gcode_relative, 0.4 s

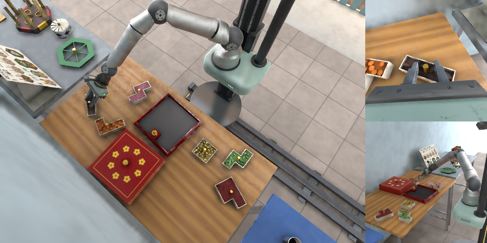R 715 -396 50, 75 -16 -64, -20 -98 0, 36. Base. Camera 835 353 1141, -30 -25 -92, -65 76 0

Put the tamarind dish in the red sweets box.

G91 G1 X0.4 Y0.0 Z-1.9
